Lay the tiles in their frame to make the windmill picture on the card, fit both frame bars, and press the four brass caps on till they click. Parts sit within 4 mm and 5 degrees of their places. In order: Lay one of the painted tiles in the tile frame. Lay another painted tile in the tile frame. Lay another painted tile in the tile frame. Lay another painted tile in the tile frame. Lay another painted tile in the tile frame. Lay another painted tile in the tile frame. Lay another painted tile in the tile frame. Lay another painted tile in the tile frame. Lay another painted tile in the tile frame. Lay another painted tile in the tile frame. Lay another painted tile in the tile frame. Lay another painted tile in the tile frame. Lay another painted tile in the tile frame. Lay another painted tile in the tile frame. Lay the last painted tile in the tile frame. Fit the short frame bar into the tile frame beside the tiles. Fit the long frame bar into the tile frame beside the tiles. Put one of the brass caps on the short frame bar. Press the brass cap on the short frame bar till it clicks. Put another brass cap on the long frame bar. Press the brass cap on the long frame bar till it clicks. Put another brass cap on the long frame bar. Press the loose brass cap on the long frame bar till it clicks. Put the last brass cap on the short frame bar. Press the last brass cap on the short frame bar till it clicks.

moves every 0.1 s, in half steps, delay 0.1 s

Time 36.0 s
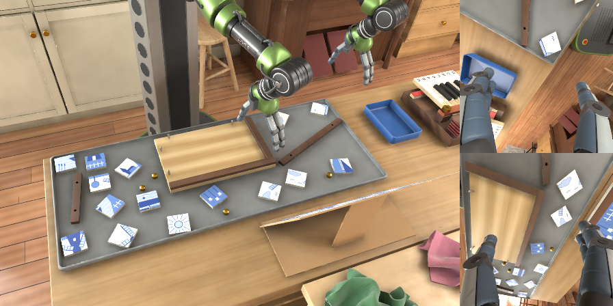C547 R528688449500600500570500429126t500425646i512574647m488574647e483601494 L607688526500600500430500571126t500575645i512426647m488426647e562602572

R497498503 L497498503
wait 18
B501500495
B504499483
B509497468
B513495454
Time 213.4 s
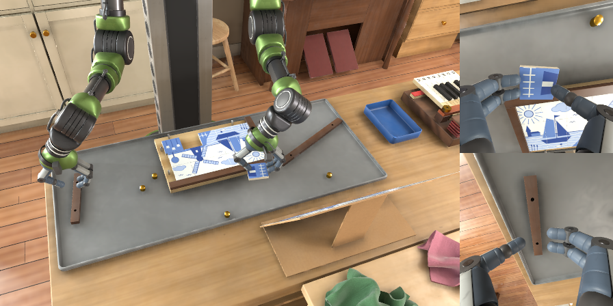C547 R400716417503600501598497521031t500476629i512523630m488523631e420662507 L528715438501599486400502503029t500522626i512475629m488476629e532655532

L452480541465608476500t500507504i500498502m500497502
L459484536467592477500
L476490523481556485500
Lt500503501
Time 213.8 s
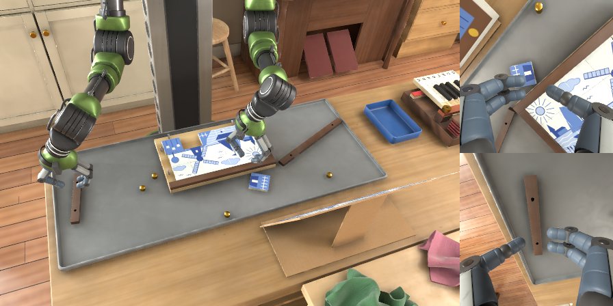C547 R400716417503600501598497521031t500476629i512523630m488523631e420662507 L520711444500594465420521556033t500526629i512475630m488476630e528660540

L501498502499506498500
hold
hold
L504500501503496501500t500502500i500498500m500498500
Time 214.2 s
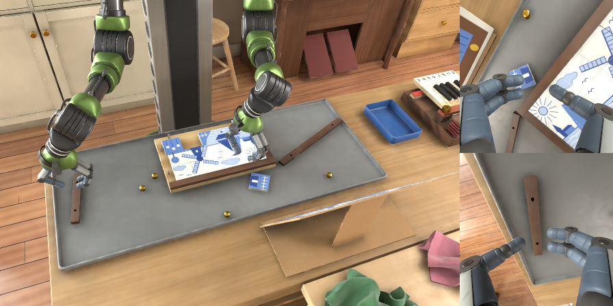C547 R400716417503600501598497521031t500476629i512523630m488523631e420662507 L520711444499593464424523560036t500527629i512474630m488474630e528660540

L511502496509488503500t500507502i500492502m500492502
L531508484522468510500m500493502
L546514473535450512500
L557518467544438511500t500502500
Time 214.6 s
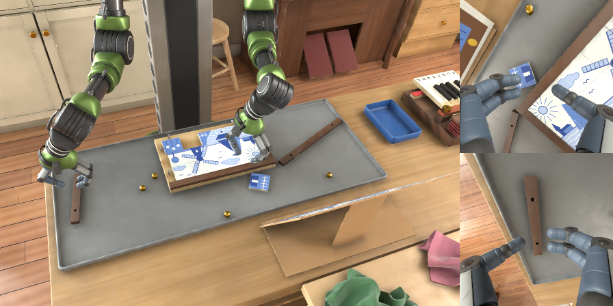C547 R400716417503600501598497521031t500476629i512523630m488523631e420662507 L523712443500596472416515552048t500533631i512468632m488468632e530656533

L557518469543436509500
L545512477533450504500
L528506489520468502500
L514502498
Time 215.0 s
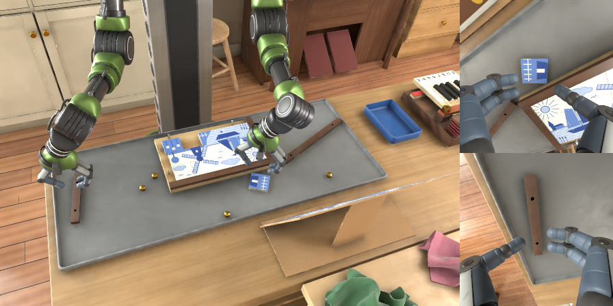C547 R400716417503600501598497521031t500476629i512523630m488523631e420662507 L531716438501600495403502524050t500534631i512467632m488467632e535648521

L504500501502494499500
hold
L501498502500500500500
hold
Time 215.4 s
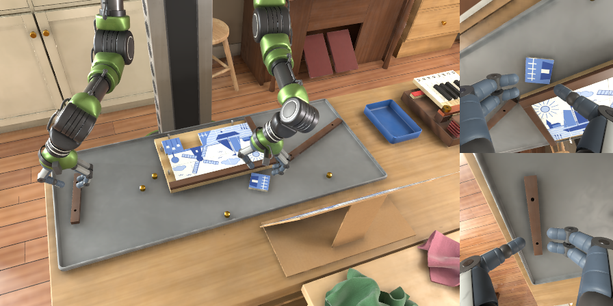C547 R400716417503600501598497521031t500476629i512523630m488523631e420662507 L533716437501600499402501518050t500534631i512467632m488467632e536646519

L501504502
L499532503500502500500
L498560501
L498568501500502500500
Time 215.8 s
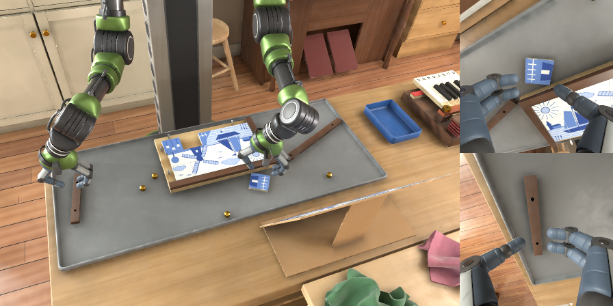C547 R400716417503600501598497521031t500476629i512523630m488523631e420662507 L533720437501600500402501519050t500534631i512467632m488467632e536644517

L499556503
L501538504
L501524504
L501512504
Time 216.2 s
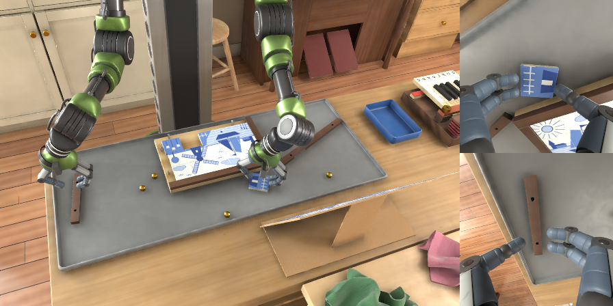C547 R400716417503600501598497521031t500476629i512523630m488523631e420662507 L533729437501600500402501519050t500534631i512467632m488467632e536641513

L499506504t500496498i500504498m500504498
L499504504t500495499i500505499
Lt500495499i500505499m500504499
Lt500495500i500499500m500499500
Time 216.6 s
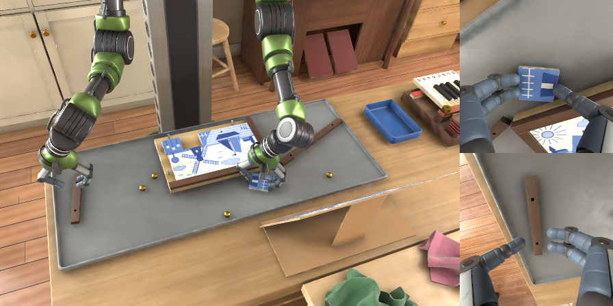C547 R400716417503600501598497521031t500476629i512523630m488523631e420662507 L532731437501600500402501519046t500532630i512469631m488469631e537639512

Lt500498499i500500499m500502499
Lt500494498i500504499m500506498
Lt500491496i500508498m500510497
Lt500490496i500508498m500510497
Lt500489496i500509497m500511497
Lm500510497
hold
L501500504
L501498504
hold
L501496504
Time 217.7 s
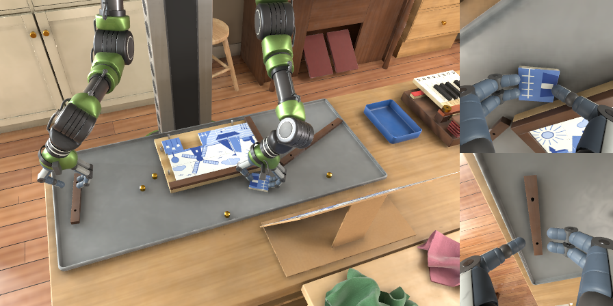C547 R400716417503600501598497521031t500476629i512523630m488523631e420662507 L532731437501600500402501519045t500531629i512469631m488469631e537639512

L501494504
L501492504
L501490504
L501488504
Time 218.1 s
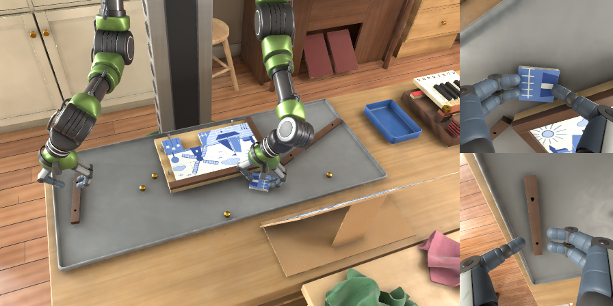C547 R400716417503600501598497521031t500476629i512523630m488523631e420662507 L533730437501600500402501519045t500531629i512469631m488469631e536640513

L501488504
L501482502
L501470502498500501500
L499456504492502501500
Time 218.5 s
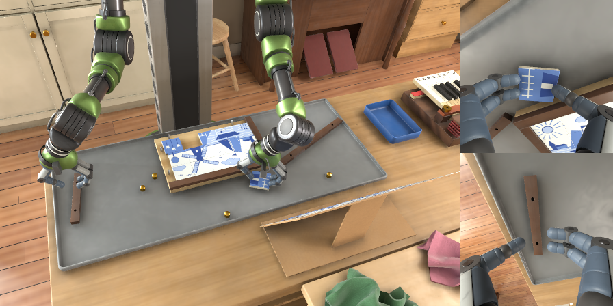C547 R400716417503600501598497521031t500476629i512523630m488523631e420662507 L533727437501600499402501519045t500531629i512469631m488469631e536642515

L496444508480506498500
L492436513470516497500
L482438523467538494500
L469448529467562488500
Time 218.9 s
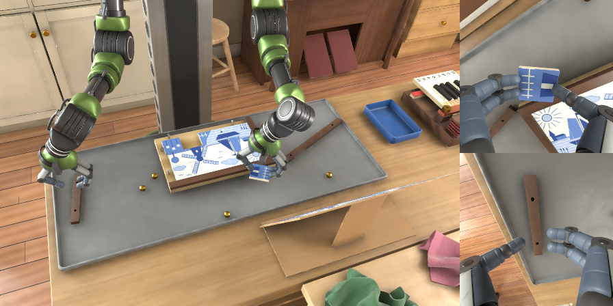C547 R400716417503600501598497521031t500476629i512523630m488523631e420662507 L531717438502599484404506529045t500531629i512469631m488469631e534652528

L459462534464584478500
L452472539462598472500
L448480542466604467500
L446486543471604463500
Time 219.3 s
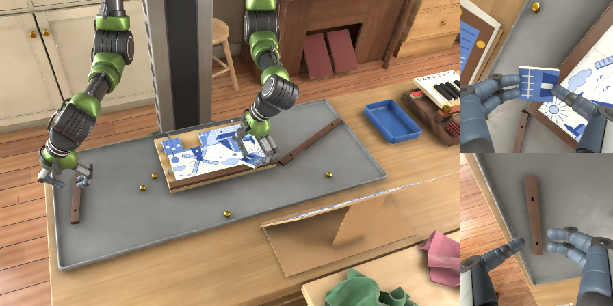C547 R400716417503600501598497521031t500476629i512523630m488523631e420662507 L523711444501592461437531571045t500531629i512469631m488469631e528660540

L446490543476602457500
L446492543479600454500
L446494541484600451500
L448496540490600451500
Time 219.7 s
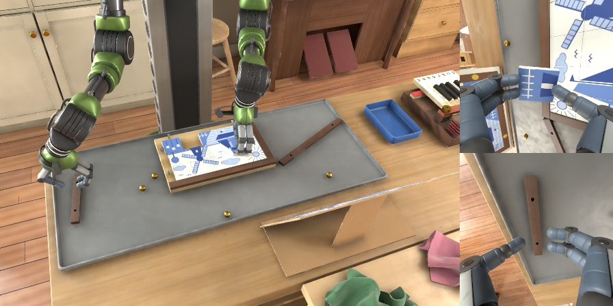C547 R400716417503600501598497521031t500476629i512523630m488523631e420662507 L515709450497586450491550586045t500531629i512469631m488469631e524663547

L447500538500602449500
L447504538509602449500
L447508538513602450500
L447508538514604451500
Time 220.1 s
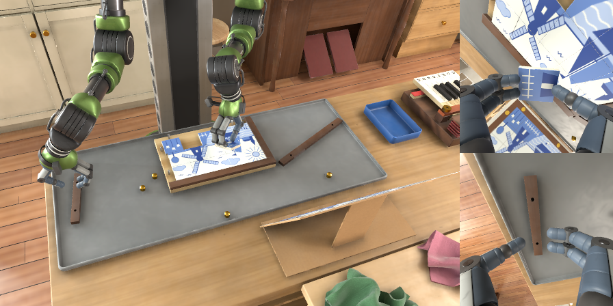C547 R400716417503600501598497521031t500476629i512523630m488523631e420662507 L504710457492589455565539565045t500531629i512469631m488469631e519665554

L447508536517606455500
L447510536522608457500
L448512536525610460500
L448514536526612464500
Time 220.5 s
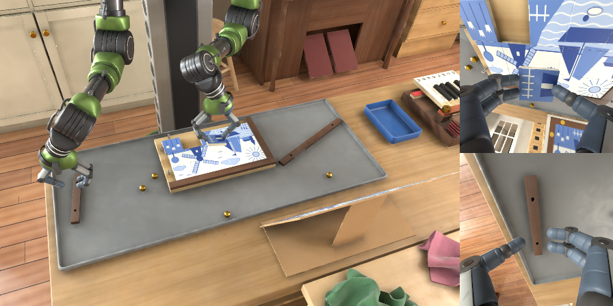C547 R400716417503600501598497521031t500476629i512523630m488523631e420662507 L494712464492596473599511511045t500531629i512469631m488469631e515665556

L448514536526614469500
L447516538525614473500
L447514538520614479500
L449510538516612484500
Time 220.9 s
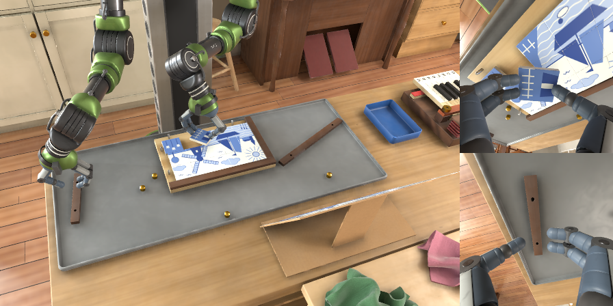C547 R400716417503600501598497521031t500476629i512523630m488523631e420662507 L484715470497600492583498444045t500531629i512469631m488469631e514666560

L456504533511602490500
L463502529507586496500
L475500519504558499500
L487500513502534499500
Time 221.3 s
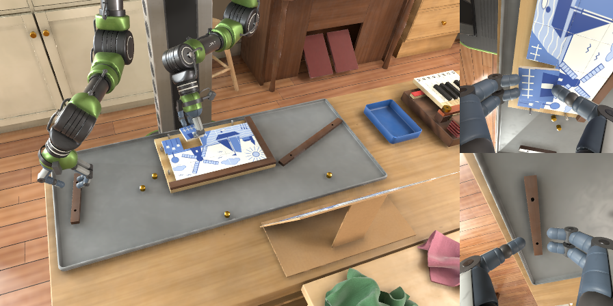C547 R400716417503600501598497521031t500476629i512523630m488523631e420662507 L477716476500600499541499409045t500531629i512469631m488469631e516667565

L494498506
hold
hold
hold
L503522503501502502500
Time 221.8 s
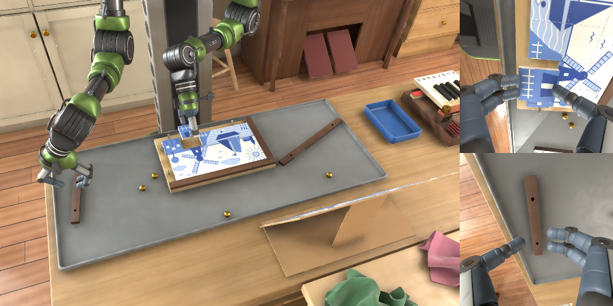C547 R400716417503600501598497521031t500476629i512523630m488523631e420662507 L476716476500600499535499406045t500531629i512469631m488469631e517667566

L506544504
L506550504
L504540505
L504526505
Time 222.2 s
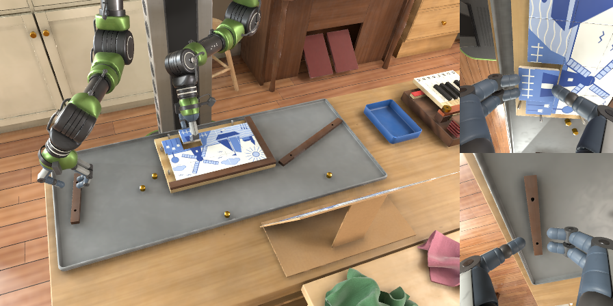C547 R400716417503600501598497521031t500476629i512523630m488523631e420662507 L477723476500600500534500406045t500531629i512469631m488469631e517667566

L506518504
hold
Lt500491497i500506498m500508497
L503498501497500499500t500497499i500502499m500503499
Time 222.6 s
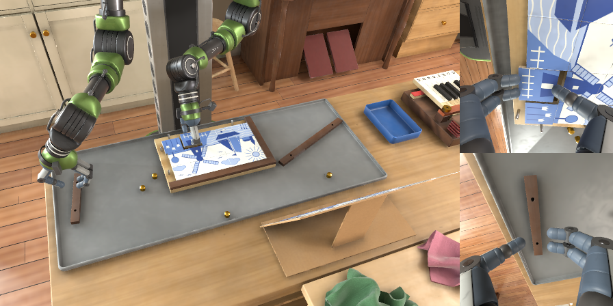C547 R400716417503600501598497521031t500476629i512523630m488523631e420662507 L477726477499600500534500406045t500531629i512469631m488469631e518667567

L501496502493500498500t500501500i500499500m500499500
L499494504483500493500t500502501i500498501m500498501
L499492503475498489500t500503502i500498502
L501494497478498490500i500498501m500498501
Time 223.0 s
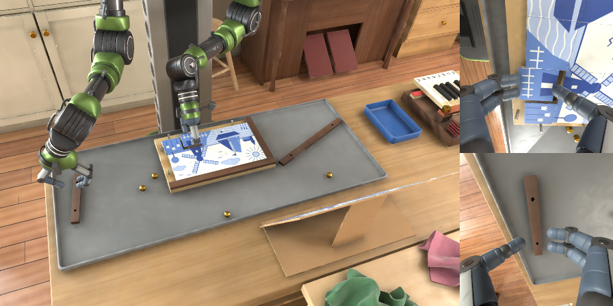C547 R400716417503600501598497521031t500476629i512523630m488523631e420662507 L477726477502600494534493406047t500532629i512468631m488468631e519667569

L503498491
L506500487496500499500
L508500487
L508500491
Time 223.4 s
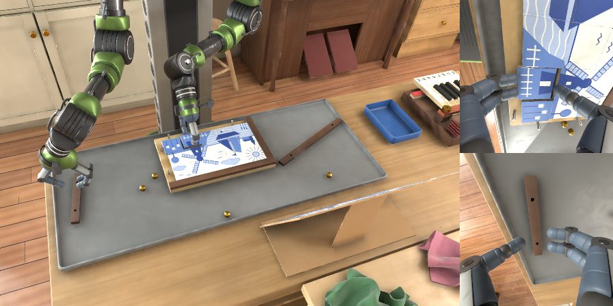C547 R400716417503600501598497521031t500476629i512523630m488523631e420662507 L478725475505599486534485407050t500534631i512466632m488467632e518667569

Li500501500
L501492504
L499484509m500501501
L497472509
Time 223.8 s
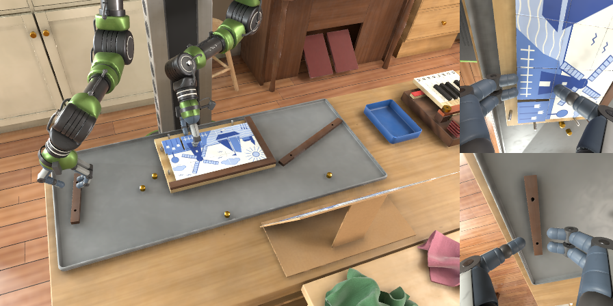C547 R400716417503600501598497521031t500476629i512523630m488523631e420662507 L479725474505599486534485407050t500534631i512467632m488466632e519668569

L494464508
L496464506
L497472505m500500499
L501482504
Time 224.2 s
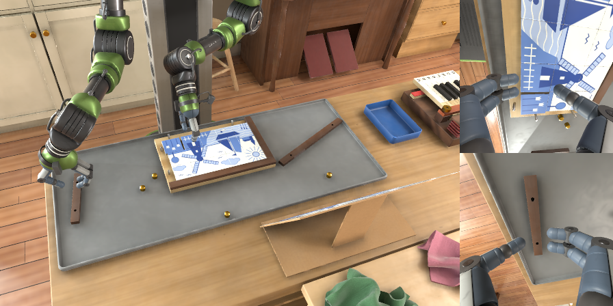C547 R400716417503600501598497521031t500476629i512523630m488523631e420662507 L478719475505599486534485407050t500534631i512467632m488467633e519668570

hold
hold
hold
R496494501
R488488502500502500500 L499500503
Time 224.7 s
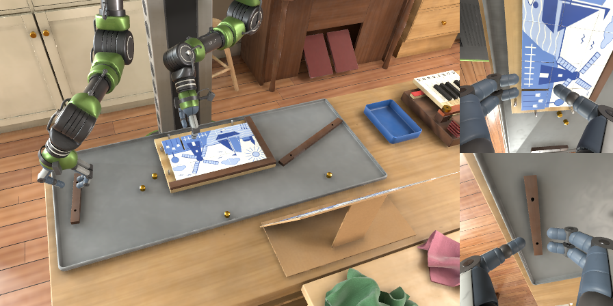C547 R400716417503600501598497521031t500476629i512523630m488523631e420662507 L478718475505599486534485407050t500534631i512467632m488467632e519668570

R466474498500508500500 L496500501500496500500
R444458497500514500500 L491500499500488500500
R418438493500518500500 L479502494500470500500
R401428492500520500500 L463504489500452500500
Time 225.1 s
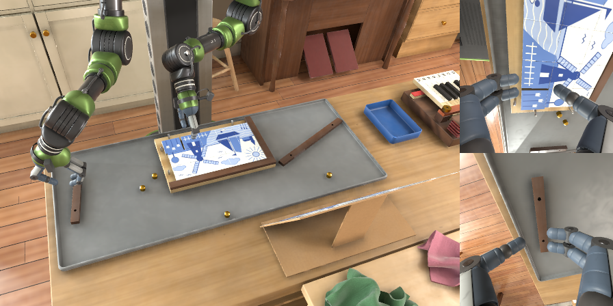C547 R393711417504600501599496516031t500476629i512523630m488523631e417661504 L477718475506599487538485409050t500534631i512467632m488467632e517667567

R392420491500522500500 L446504482499430498500
R392420491500522500500 L436506479499416498500
R403426492501520502500 L436504479497416497500
R418438495501516502500 L446502484497428497500
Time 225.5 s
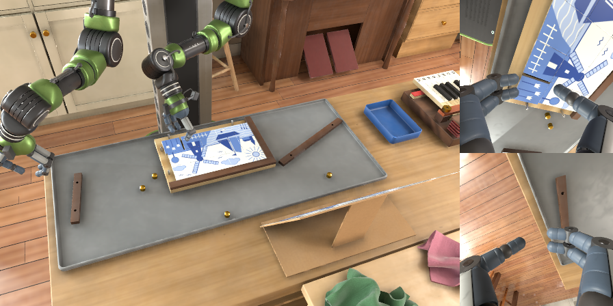C547 R374698415504600500600496502031t500476629i512523630m488523631e410657496 L467719471512599490573485434050t500534631i512467632m488467632e502661552

R445456499501510502500 L465500490497450497500
R469472502 L482502495497472499500
L494516500499488498500
L499528503500496500500
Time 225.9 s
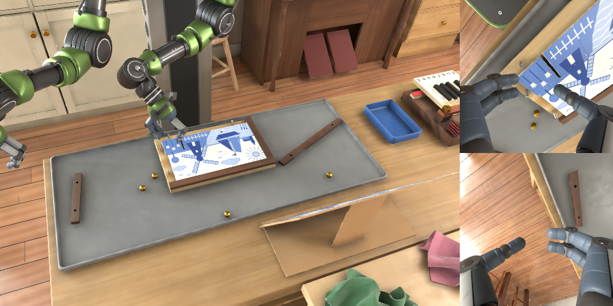C547 R364691414504600500600496496031t500476629i512523630m488523631e407654493 L461720469516598492589482458050t500534631i512467632m488467632e494656545

L501530502
L501522502
L506512500
L513504500
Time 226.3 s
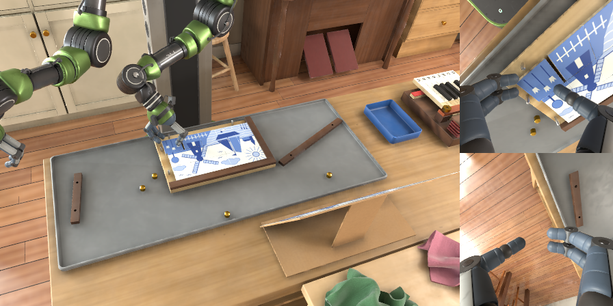C547 R364691414503600500600497496031t500476629i512523630m488523631e406654493 L461725469516598493589482459050t500534631i512467632m488467632e493655544

L517500501
L517498501
L513498502
L507498502
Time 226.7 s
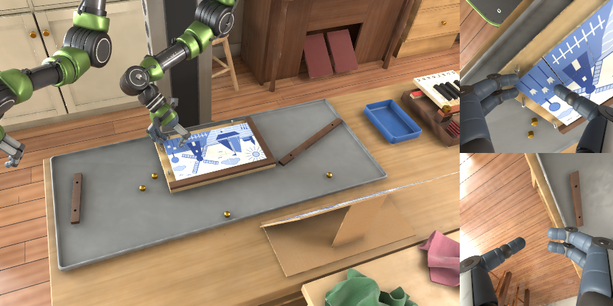C547 R364691414503600500600497496031t500476629i512523630m488523631e406654493 L463725469516598492589482459050t500534631i512467632m488467632e494656544

L501492502m500501500
L497484503
L495472504m500502500
L495464504m500501500
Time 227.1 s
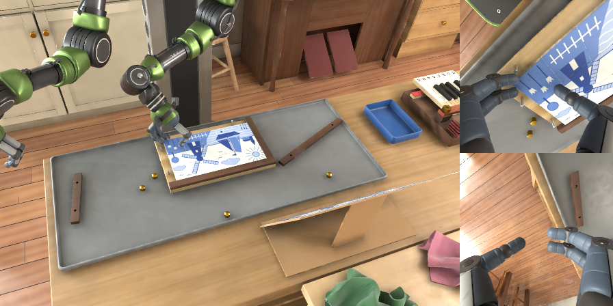C547 R364691414503600500600497496031t500476629i512523630m488523631e407654493 L463724469516598492589482458050t500534631i512467632m488466632e495656545

L497464503
L499470503
L501482502
hold
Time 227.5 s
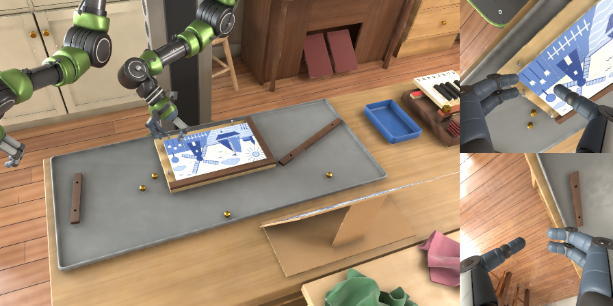C547 R364691414503600500600497496031t500476629i512523630m488523631e407654493 L463718469516598492589482459050t500534631i512467632m488467632e495656545

hold
hold
Lt500502502i500498502m500498502
Lt500512510i500489509m500489509
Lt500526514i500475514m500475514
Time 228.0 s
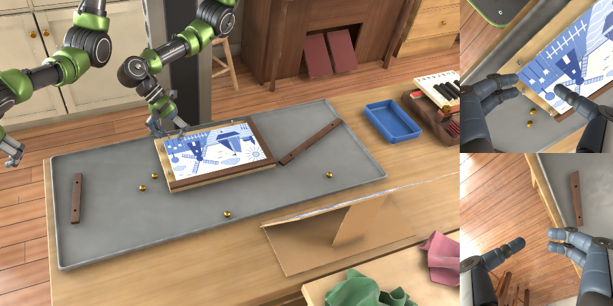C547 R364691414503600500600497496031t500476629i512523630m488523631e407654493 L463718469516598492589482458057t500538634i512463636m488463635e495656545

Lt500534512i500468512m500468512
Lt500527505i500473505m500473505
Lm500485501
Lt500506499i500493499m500493499
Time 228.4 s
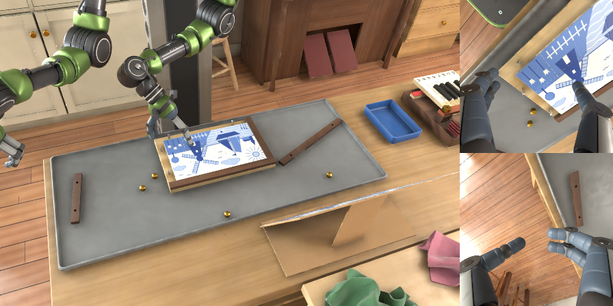C547 R364691414503600500600497496031t500476629i512523630m488523631e406654493 L463718469516598492589482458126t500573646i512429647m488429647e495656545

Lm500497500
Lm500499500
Rt500498502i500502502m500502502
Rt500487512i500512511m500513511
Rt500469518i500531517m500531517
Rt500458513i500538513m500538513
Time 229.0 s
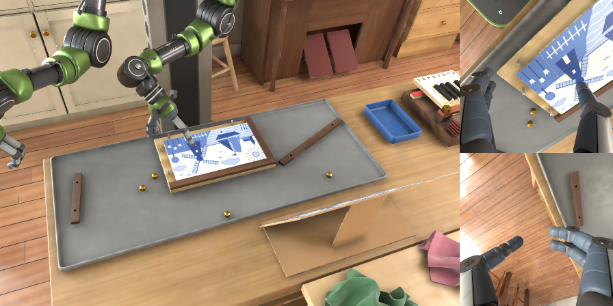C547 R364691414503600500600497496059t500461641i512537642m488537642e406654493 L463718469516598492589482458126t500575645i512426646m488426646e495656545

Rt500465504i500533505m500532505
Rt500480499m500518500
Rt500491498i500509499m500509499
Ri500506499m500507499
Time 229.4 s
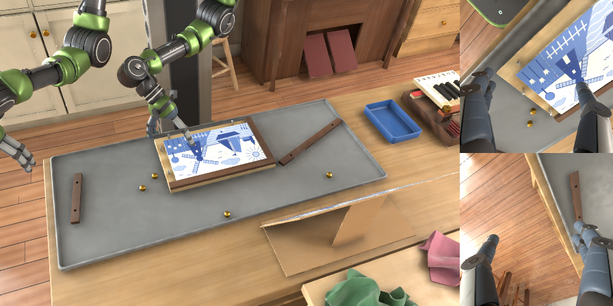C547 R364691414503600500600497496126t500426646i512570647m488569647e406654493 L463718469516598492589482458126t500575645i512426646m488426646e495656545

Rt500498500
Rt500509501i500492500m500491500 Lt500491500i500509500m500509500
Rt500513500i500488500m500488500 L501496502t500487500i500513500m500512500
R507502502i500489500m500489500 L501494502t500488500i500512500m500511500
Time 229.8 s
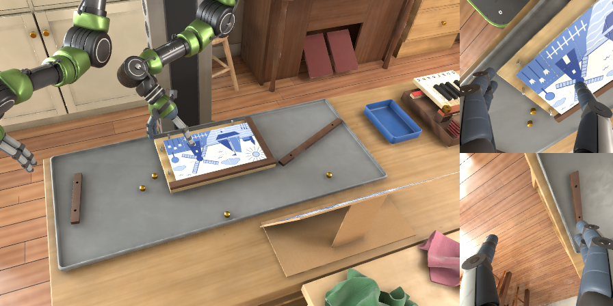C547 R364691414503600500600497496115t500433646i512565647m488564647e406654493 L463718469516598492589482458116t500567646i512434647m488434647e495656545

R514506504t500510499i500490499m500490499 L501490502t500489500i500512500m500511500
R521512506500498500500t500511500i500489500m500489500 L503490503t500488500i500512500m500511500
R527516506500496500500t500512500i500489500m500489500 L503488503t500488500i500512500m500511500
R532520507500494500500t500512500i500488500m500488500 L506488504t500488500i500512500m500511500
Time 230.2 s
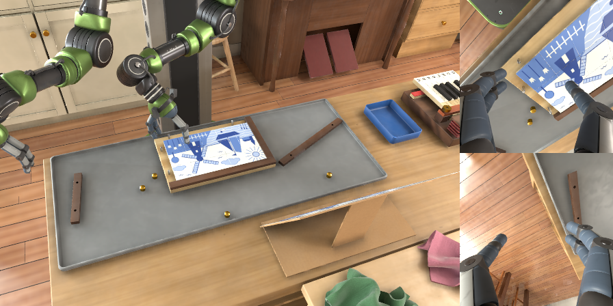C547 R367693414503600500600497497088t500447646i512552647m488552647e408655494 L463716469516598492589482458087t500553646i512449647m488447647e495657545

R533520506498494501500t500512500i500488500m500489500 L512488505t500488500i500512500m500511500
R533520506498494501500t500512500i500488500m500488500 L535488505503504501500t500488500i500512500m500511500
R533520506500494500500t500512500i500488500m500488500 L568490509503510503500t500488500i500512500m500512500
R533520506500494500500t500512500i500488500m500488500 L605492514506516504500t500488500i500512500m500512500
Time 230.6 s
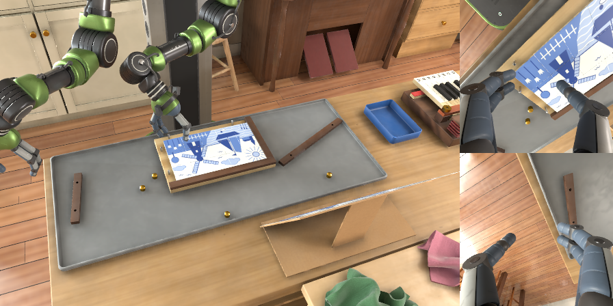C547 R373697415503600500600497501060t500461646i512538647m488538647e411657497 L468714470515599493588483456059t500538646i512463647m488460647e499659548

R533520506500494500500t500512500i500488500m500488500 L638496518506518504500t500488500i500512500m500512500
R533520506500494500500t500505500i500496500m500496500 L659496522506520504500t500493500i500511500m500512500
R533522506499494498500t500507499i500495499m500494499 L667498524506520504500t500494500i500505500m500506500
R532520507499494498500t500503500i500496500m500496500 L669498523504518507500t500496500i500504500m500506500
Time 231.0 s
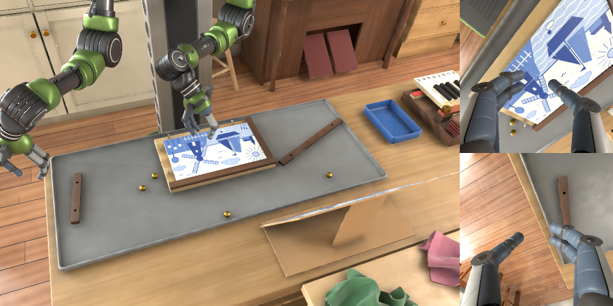C547 R379701415503600500600497505040t500471645i512528647m488529647e413659500 L495714473511599496583489445036t500527646i512475647m488474647e515666561

R532520507500494500500t500505500i500495500m500495500 L671500522504516507500t500496499m500502499
R532520507500494500500t500504499m500497499 L671500522504514507500t500493498i500506499m500506499
R532522507500494500500t500513496i500491497m500491497 L671498522504512505500t500499500i500501500m500501500
R531522505498494501500t500503499i500498499m500497499 L671498522504512505500i500499500
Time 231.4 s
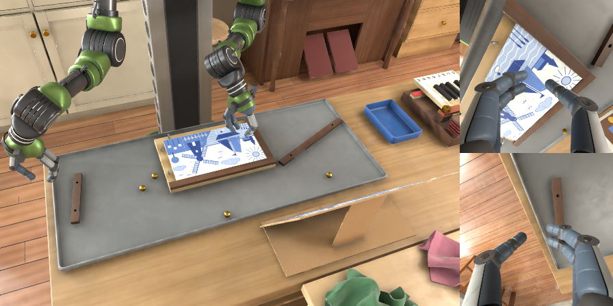C547 R384705416503600501600497509027t500479644i512522646m488522645e415660502 L525714476505600499578495437026t500521645i512479646m488478646e524668573

R533520504498494501500t500506499i500494499m500495500 L671500522504510505500t500503501
R533520506500494500500t500494503i500503502m500503502 L671504522504512505500
R532520507500492500500t500494502 L669508523502512506500
R532522507500492500500 L658510520502512506500
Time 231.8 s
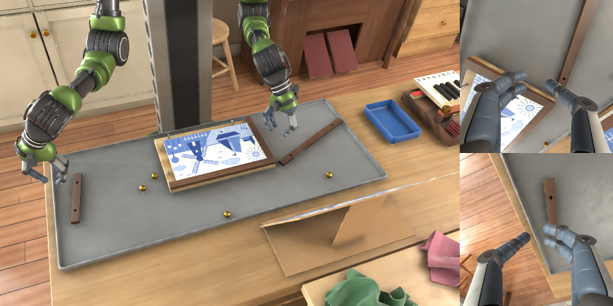C547 R390709417503600501599497513026t500478645i512521646m488521646e417661504 L555714480501600501573500432030t500524645i512477646m488477647e526668576

R531522505500494500500 L638510518502510506500
R533520504499494498500i500501500 L605508514503508503500
R533520506499494498500 L568504509501506502500
R530520507500494500500 L533502506500504500500
